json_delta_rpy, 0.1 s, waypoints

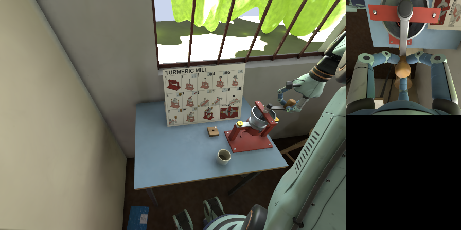R 278 -407 220, 4 14 -99, 76 -64 -6, 16, tips 0 -17 131, 13 7 132, -13 8 132. Base. Camera 49 183 676, 60 -23 -77, -35 -94 0

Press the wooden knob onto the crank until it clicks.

{"arm": {"position": {"x": 0.0, "y": 1.4, "z": -3.7}, "rotation": {"roll": -0.7, "pitch": 0.6, "yaw": -0.1}, "grip": 0.01, "thumb": {"thumb_x": 0.0, "thumb_y": 19.4, "thumb_z": -14.7}, "index": {"index_x": -25.0, "index_y": -14.0, "index_z": -24.0}, "middle": {"middle_x": 24.0, "middle_y": -16.0, "middle_z": -24.0}}, "base": {"forward": -0.1, "left": -0.1, "turn_left": 0.0}}
